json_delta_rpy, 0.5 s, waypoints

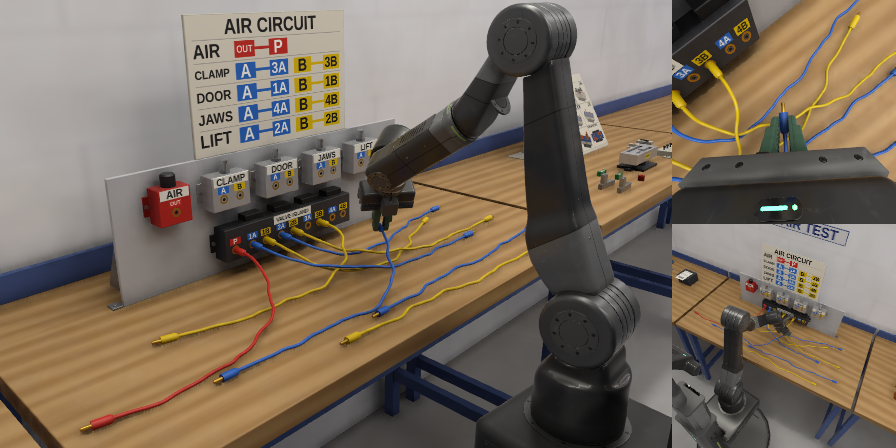R 585 -52 85, 43 -25 -87, -50 -87 0, 12. Base. Camera -362 846 555, 73 -59 -34, -64 -77 -1

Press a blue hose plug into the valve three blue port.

{"arm": {"position": {"x": 79.0, "y": 70.8, "z": -4.3}, "rotation": {"roll": 0.1, "pitch": -0.2, "yaw": 32.9}, "grip": 0.00}, "base": {"forward": -0.1, "left": 0.0, "turn_left": 0.0}}
